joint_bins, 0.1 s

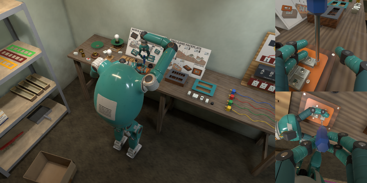R joints 128 36 -85 91 113 -85 145, 436 39 1040, 2 0 -100, 44 -90 1, 12, tips 0 -14 146, 12 18 146, -12 12 146. L joints 27 38 -21 124 67 -45 64, 439 28 892, 40 -85 -34, -91 -42 -1, 50, tips 0 35 145, 12 -33 147, -12 -33 147. Torso joints 445. Base. Camera -872 -680 2171, 58 35 -73, 51 -86 0

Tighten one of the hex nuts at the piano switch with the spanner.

128 128 128 127 129 128 133 1 128 128 128 128 128 128 128 128 128 128 128 128 128 128 128 128 101 128 128 128 128 128 128 128 128 128 128 128 128 128
